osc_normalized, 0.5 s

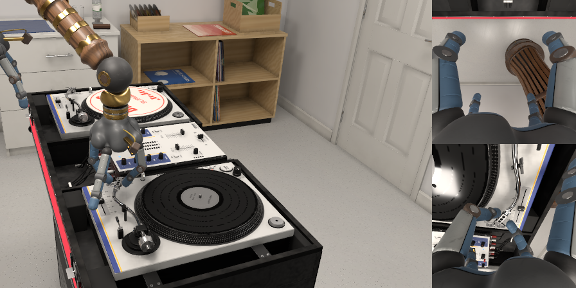R 497 -425 39, 0 0 -100, -15 99 0, 24, tips 0 -23 177, 143 0 160, 0 21 176, -142 0 161. L 496 -45 197, 0 0 -100, 0 -100 0, 195, tips 0 110 179, 110 0 179, 0 -110 179, -110 0 179. Camera -405 -970 690, 85 27 -46, 34 -94 8

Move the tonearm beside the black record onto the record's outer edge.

[0.000, 0.004, -0.056, -0.003, 0.007, 0.000, 0.68, 0.000, -0.057, 0.035, 0.010, 0.000, -0.007, 0.000, 0.097, 0.051, -0.008, 0.000, -0.001, 0.000, 0.000, 0.000, 0.000, 0.000, 0.000, -1.00, 0.000, 0.000, 0.000, 0.000, 0.000, 0.000, 0.000, 0.000, 0.000, 0.000, 0.000, 0.000]
